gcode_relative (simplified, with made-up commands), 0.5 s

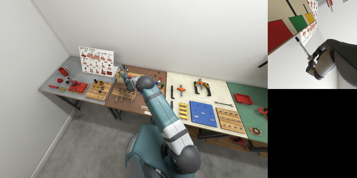R 565 564 237, 92 20 33, -21 98 -1, 0, tips 18 34 107, 19 54 108, 7 44 70. Base. Head 25 58. Camera 3 202 859, 49 22 -84, 42 -91 0

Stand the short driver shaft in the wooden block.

G91 G1 X0.3 Y0.8 Z-6.7
